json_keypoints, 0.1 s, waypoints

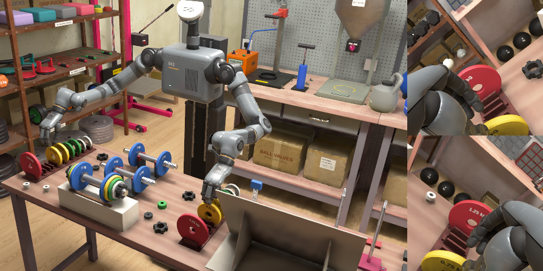R 629 -384 129, 11 0 -99, 99 3 11, 18, tips 17 30 123, 25 64 125, 6 64 124, -13 40 67. L 611 435 127, 12 -1 -99, -99 -1 -12, 17, tips 17 -30 123, 25 -64 125, 6 -64 125, -13 -40 67. Base. Camera 1702 997 972, -79 -44 -43, -50 86 5
{"right": {"points": [615.1, -384.0, 248.5, 610.1, -384.4, 127.2, 647.6, -383.3, 131.5], "thumb": [16.5, 29.6, 123.5], "index": [25.0, 63.9, 124.9], "middle": [5.6, 64.0, 124.3], "ring": [-13.1, 40.3, 66.6]}, "left": {"points": [597.1, 435.7, 246.1, 592.8, 434.4, 124.7, 630.0, 434.9, 129.2], "thumb": [16.9, -30.0, 123.4], "index": [25.0, -63.7, 124.9], "middle": [5.6, -64.2, 124.9], "ring": [-13.1, -40.1, 66.6]}, "base": [0.0, 0.0, 0.000]}

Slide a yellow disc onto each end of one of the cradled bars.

{"right": {"points": [614.0, -384.7, 235.4, 608.8, -385.0, 114.0, 646.6, -384.0, 118.3], "thumb": [16.6, 29.4, 123.5], "index": [24.7, 64.0, 124.9], "ring": [-13.2, 40.4, 66.3]}, "left": {"points": [595.9, 436.5, 233.5, 591.5, 435.1, 112.1, 628.8, 435.7, 116.6], "thumb": [16.9, -30.1, 123.4], "index": [24.7, -64.0, 123.9], "middle": [5.6, -64.6, 124.3], "ring": [-13.3, -39.8, 66.3]}}
